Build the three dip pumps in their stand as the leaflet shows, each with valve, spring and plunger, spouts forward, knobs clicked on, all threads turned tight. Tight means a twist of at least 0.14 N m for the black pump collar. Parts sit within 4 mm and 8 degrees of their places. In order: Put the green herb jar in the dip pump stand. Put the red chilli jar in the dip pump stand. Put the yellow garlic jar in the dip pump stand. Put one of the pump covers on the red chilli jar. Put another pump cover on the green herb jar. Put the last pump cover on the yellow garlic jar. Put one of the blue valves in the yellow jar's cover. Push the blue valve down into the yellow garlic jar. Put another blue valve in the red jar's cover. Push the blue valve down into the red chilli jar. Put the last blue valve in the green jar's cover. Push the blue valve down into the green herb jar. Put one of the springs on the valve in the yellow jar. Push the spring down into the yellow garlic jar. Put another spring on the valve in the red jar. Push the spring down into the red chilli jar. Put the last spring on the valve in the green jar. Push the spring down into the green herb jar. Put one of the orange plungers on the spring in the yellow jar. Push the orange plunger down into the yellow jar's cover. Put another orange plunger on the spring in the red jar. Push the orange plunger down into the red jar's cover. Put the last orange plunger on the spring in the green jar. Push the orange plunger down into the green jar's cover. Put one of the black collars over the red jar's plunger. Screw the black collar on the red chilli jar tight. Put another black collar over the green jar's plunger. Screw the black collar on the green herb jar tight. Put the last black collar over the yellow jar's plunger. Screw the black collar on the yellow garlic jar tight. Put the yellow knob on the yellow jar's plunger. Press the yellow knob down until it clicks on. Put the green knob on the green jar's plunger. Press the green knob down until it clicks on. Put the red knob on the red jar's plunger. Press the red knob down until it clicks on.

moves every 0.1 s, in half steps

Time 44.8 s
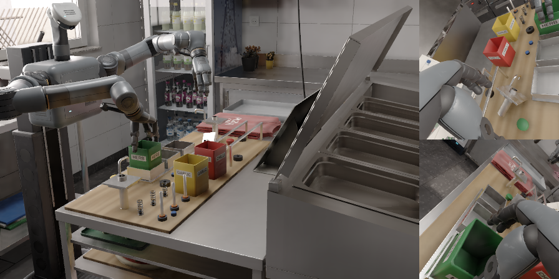C518 R439628642503600500545498589096t517490623i529604624m506605625r487540566e344580598 L488600724505600502473500596087t517505624i528403625m506401625r487460567e433565821

R504430491499516503500 L488532442508490470500t500488500i499511500m500512500
R515436470500526500500 L485536435506490467500t500488500i499512500m500512500
R523448452501532502500 L485536433508488466500t500488500i499512500m500512500
R530458439501534502500 L486536432508488466500t500488500i499511500m500512500
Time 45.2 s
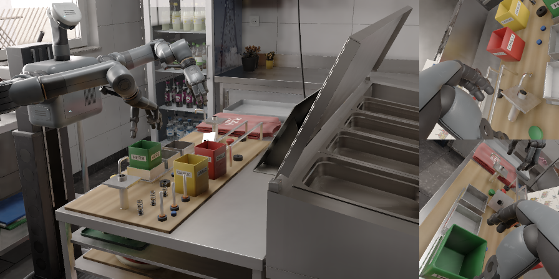C518 R442614636501600500560499580096t517490623i529604624m506605625r487540566e343575598 L486607711528596509465501594058t517491624i527417625m506416625r487460567e439570815

R535462432500532500500 L486538432507490464500t500489500i499510500m500511500
R535466429501532502500e511484503 L487540434507490464500i500505500m500505500
R536466431501534502500 L488540440507488464500t500498500i500504500m500504500
R533468433498532501500 L490544446507488464500t500501500i500501500m500501500
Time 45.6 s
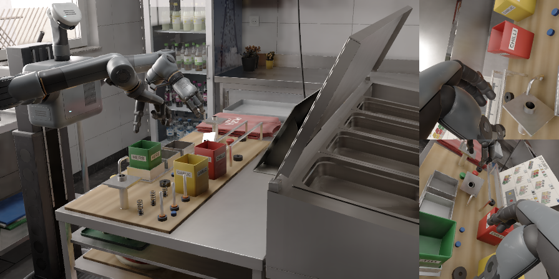C518 R450606621500600500578500562096t517490623i529604624m506605625r487540566e345572598 L484616697550585517458506591039t517481624i526426625m506425625r487460567e450581801

R528472440498528501500 L490550455508488466500t500490498i499507499m500507498r500500499e530548428
R522478455500522500500 L491556464508488466500t500498500i500501500m500501500r500501500e522546430
R515486470500514500500 L494560473507490464500i500499500r500500501e514546436
R506494487 L500570488508490466500r500500501e507546452
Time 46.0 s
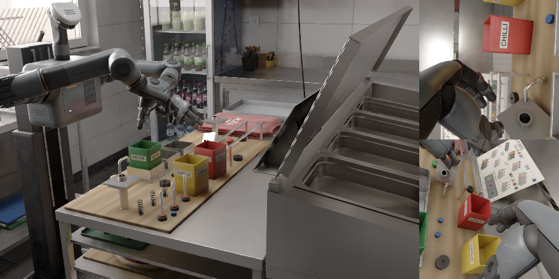C518 R455602611499600500588500548096t517490623i529604624m506605625r487540566e348571599 L483627689568569527452513587033t517478623i526428625m506428624r487460567e455592786

L507568500506492471500
L516554507504496484500
L519534510
L514516508
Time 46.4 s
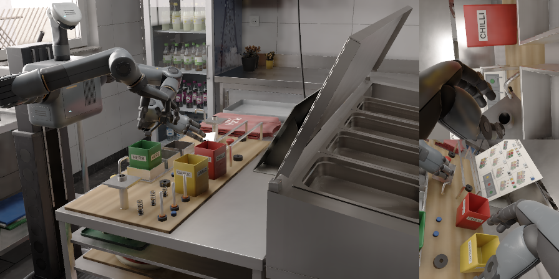C518 R455601610499600500588500548096t517490623i529604624m506605625r487540566e348571599 L486639690575558532451517585036t517479624i526427625m506427625r487460567e455598783

R500500500
hold
hold
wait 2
L501502502
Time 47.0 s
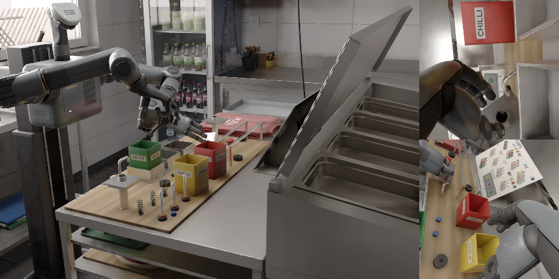C518 R455601610500600500588500548096t517490623i529604624m506605625r487540566e348571599 L487639690575558532451517585036t517479624i526427625m506427625r487460567e455598783

L505504504
L507506505
L507506505
L507508505
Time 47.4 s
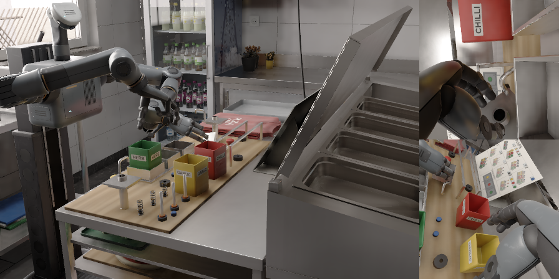C518 R455601610500600500588500548096t517490623i529604624m506605625r487540566e348571599 L488640691575558532451517585036t517479624i526427625m506427625r487460567e455598784

L507508505
L506508503
L508506502
L509506504
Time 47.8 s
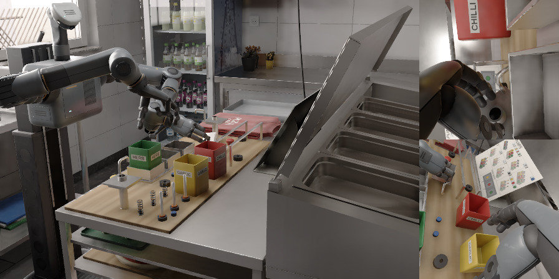C518 R455601610500600500588500548096t517490623i529604624m506605625r487540566e348571599 L490642692575558532451517585036t517479624i526427625m506427625r487460567e454599785

L507508505
L506508503
L506506503
L504504502
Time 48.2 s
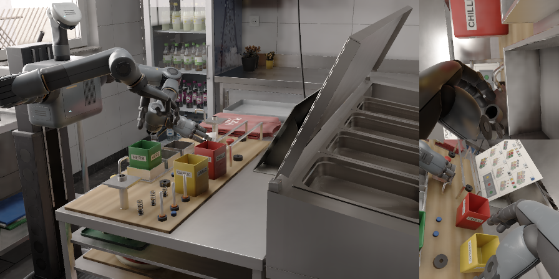C518 R455601610500600500588500548096t517490623i529604624m506605625r487540566e348571599 L491644693575558532451517585036t517479624i526427625m506428624r487460567e454599786

Lm500499500
hold
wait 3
L503502501t500496500i500504500m500503500
L504502502t500494500i500505500m500504500
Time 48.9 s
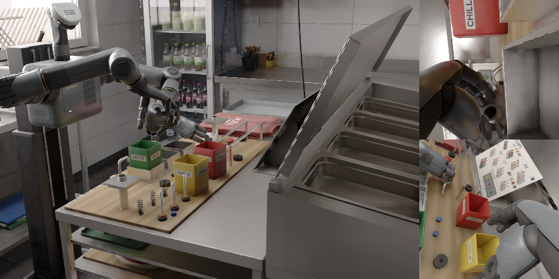C518 R455601610500600500588500548096t517490623i529604624m506605625r487540566e348571599 L492644693575558532451517585035t517479624i526427625m506427624r487460567e454599786

Li500505500m500504500
Lt500495500i500505500m500504500
Lt500496500i500505500m500504500
Lt500496500i500505500m500504500
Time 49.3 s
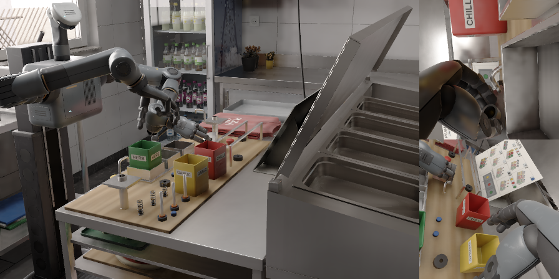C518 R455601610500600500588500548096t517490623i529604624m506605625r487540566e348571599 L492644693575558532451517585023t517473624i525434625m506433624r487460567e454599786

Lt500498500i499505500m500504500
Lt500499500i500501500m500499500
Lt501488496i500506498m500504498r500500498
Lt502475491i499511496m500510496r500500497
Lt504468486i499516494m500515494
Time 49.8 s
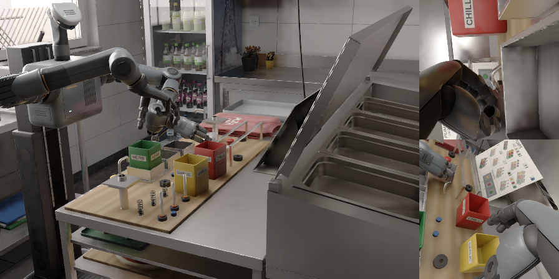C518 R455601610499600500588500548096t517490623i529604624m506605625r487540566e348571599 L492644693575558532451517585017t517469623i525437625m506434624r487460565e454599786

Lt503470488r500500497
Li499516494m500515494r500500497
Lr500500497
Lr500500497
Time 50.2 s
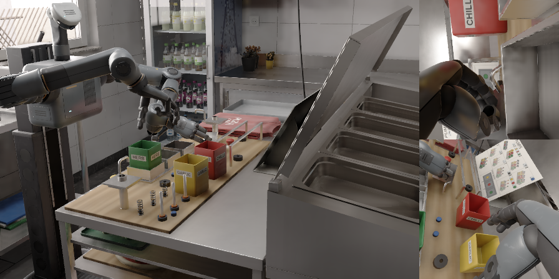C518 R455601610500600500588500548096t517490623i529604624m506605625r487540566e348571599 L492644693575558532451517585016t517468623i525438624m506435624r487460562e454599786

Lt503477492i499512497m500512496r500500497
Lt503480493i499510497m500511496
L500498500r500499497
L499488503
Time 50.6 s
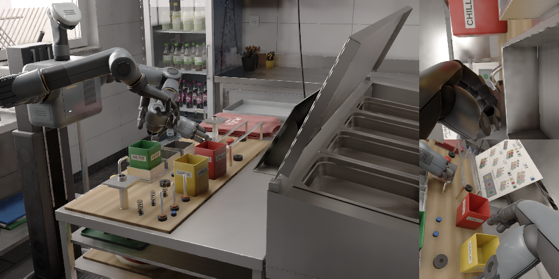C518 R455601610500600500588500548096t517490623i529604624m506605625r487540566e348571599 L492644693575558532451517585017t517469623i525437625m506434624r487459558e454599786

L497474506
L493456508t503478492i499511496r500499499e503472512
L490440510t503475490i499513495m500513494
L489426513498502501500t503472489i499514495m500515494r500499499
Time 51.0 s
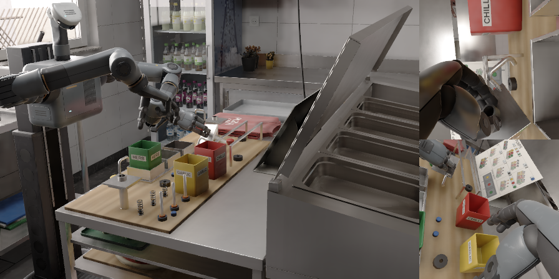C518 R455601610499600500588500548096t517490623i529604624m506605625r487540566e348571599 L490634695575559531451517586016t517469623i525438624m506434624r487458557e454594789

L488420516499504503500t504471488i499514495m500516493
L493426525503510512500
L497440532504518523500
L500448532503524526500
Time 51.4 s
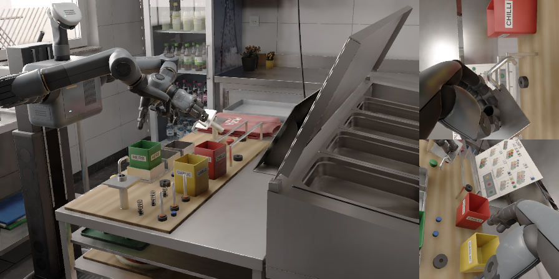C518 R455601610499600500588500548096t517490623i529604624m506605625r487540566e348571599 L489620700570567525459510591015t517468623i525438624m506435624r486458556e451584799

L500452532502526527500e461434569
L500452532503524529500
L501450530504524528500
L501452530504524528500
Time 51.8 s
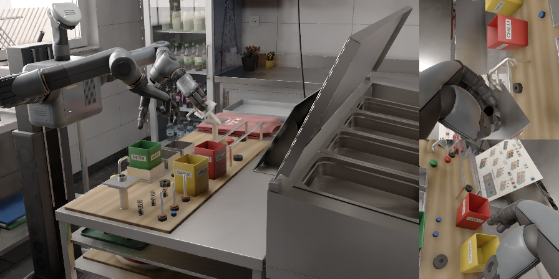C518 R455601610499600500588500548096t517490623i529604624m506605625r487540566e348571599 L489610707559579514476500597015t517468623i525438624m506435624r486458556e443571811

L502452531503524529500
L502452531503524529500
L502452531503524529500
L501454530503524529500
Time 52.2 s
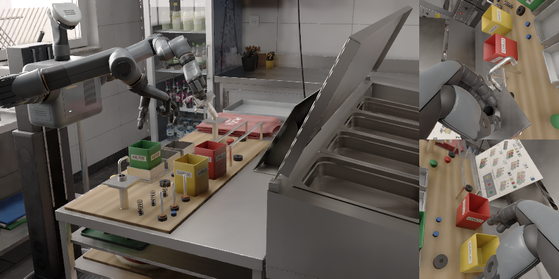C518 R455601611499600500588500548096t517490623i529604624m506605625r487540566e348571599 L489600713544590507495495600015t517468623i525438624m506435624r486458556e436563817

L501456530504526528500
L499460531504526528500
L500464532505526529500
L500470537505526529500
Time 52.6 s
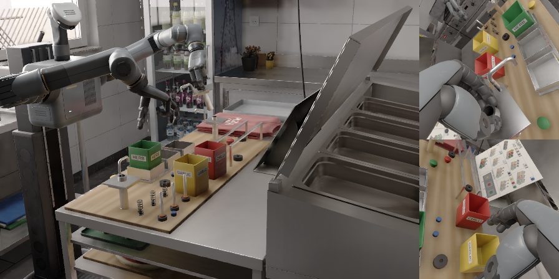C518 R455601610500600500588500548096t517490623i529604624m506605625r487540566e348571599 L489592720526597502516493599015t517468623i525438624m506435624r486458556e436561816

L501474538505524529500
L500478539505524529500
L499484542505526529500
L501492546505526529500
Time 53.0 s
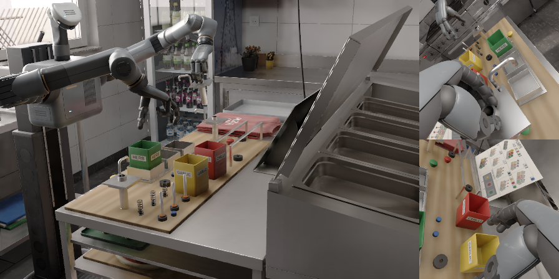C518 R455601610500600500588500548096t517490623i529604624m506605625r487540566e348571599 L488588729506600502535496594015t517468623i525438624m506435624r486458556e439562812

L502502547505526529500
L502510543505524529500e519506477
L502518536506524527500e520508475
L500524521506520522500e522512474
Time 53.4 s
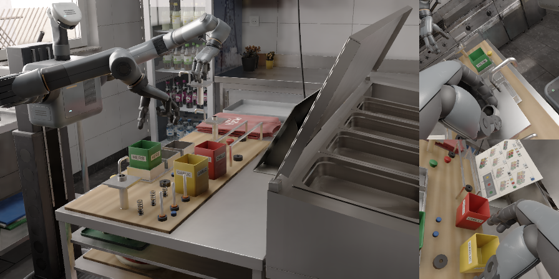C518 R455601611500600500588500548096t517490623i529604624m506605625r487540566e348571599 L488590737487599505552503586015t517468623i525438624m506435624r486458556e443563808

L501526506505514518500e520514475
L500516500503508510500t503472488m500516492
hold
hold
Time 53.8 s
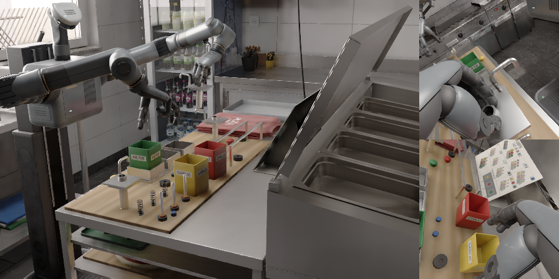C518 R455601610499600500588500548096t517490623i529604624m506605625r487540566e348571599 L488593738481598507556505583015t517468623i525439624m506435624r486458556e446565805

hold
hold
R512506509500496500500t500497499i500502499m500502500
R528512521500492500500
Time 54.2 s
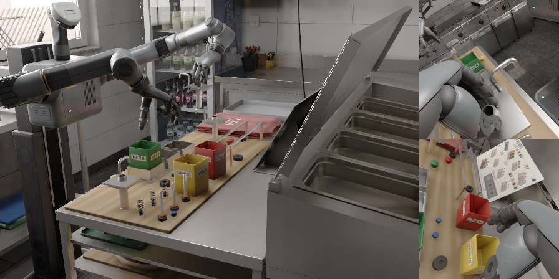C518 R457602612499600500587500550096t517489622i529605624m506605625r487540566e349571599 L488593738481598508556504583015t517468623i525438624m506435624r486458556e446565805

R548518535500486500500m500502500
R562524547500480500500i500501500
R570530554499478498500
R573532555499476498500
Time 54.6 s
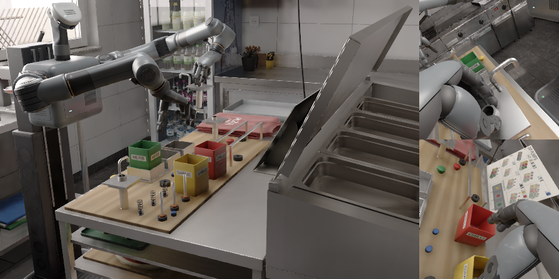C518 R471608622499600500578501562096t517487622i529607623m506607625r487540566e364576603 L488593738481598508556504583015t517468623i525438624m506435624r486458556e446565805

R573532555500476500500
R573530555500476500500
R573532555499476498500
R573532555501476497500e583506572
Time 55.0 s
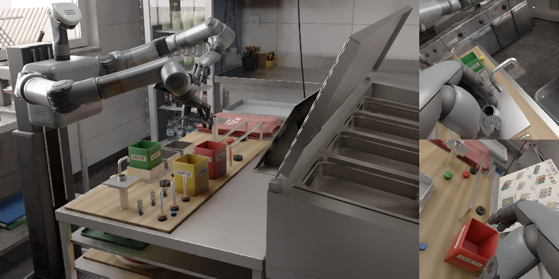C518 R487615634499600500565501576096t517487622i529606623m506607625r487540566e384580614 L488593738481598508556504583015t517468623i525438624m506435624r486458556e446565805

R567536552501478497500e580502579
R557538543499482498500
R533540525
R508538507
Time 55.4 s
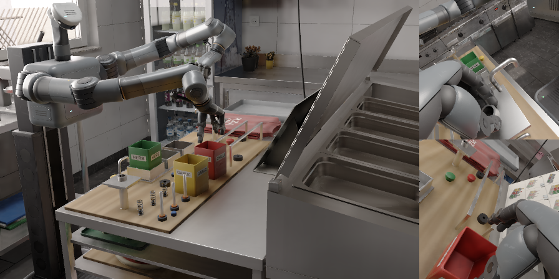C518 R497623642499600500557500582096t517487622i529606623m506607625r487540566e399581630 L488593738481598508556505583015t517468623i525438624m506435624r486458556e446565805

R498522497
R497506495
R499498498500500500500
hold
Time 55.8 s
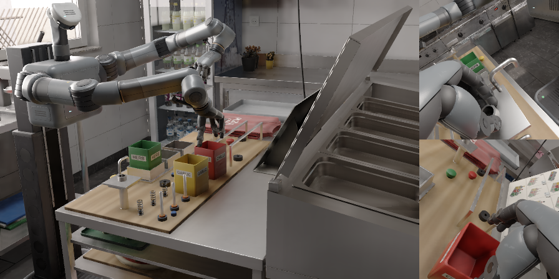C518 R497625641500600500557500582096t517487622i529606623m506607625r487540566e398582630 L488593738481598508556504583015t517468623i525438624m506435624r486458556e446565804

hold
R501510502500496500500
R500522504499494498500
R501530506
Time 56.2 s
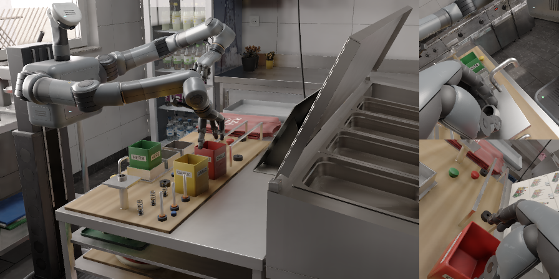C518 R497628642500600500555500584096t517487622i529606623m506607625r487540566e399583631 L488593738481598508556504583015t517468623i525438624m506435624r486458556e446565804

R501530502
R500526500
R499518498
R500508500
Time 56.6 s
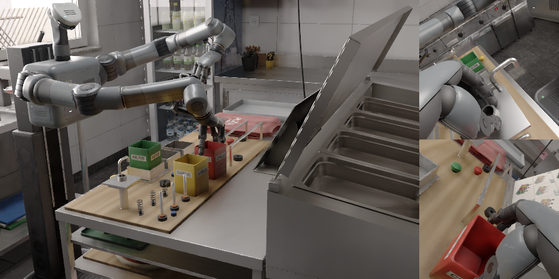C518 R497633642500600499555500584096t517487622i529606623m506607625r487540566e399586631 L488593738481598508556504583015t517468623i525438624m506435624r486458556e446565804

hold
R498498501
hold
hold
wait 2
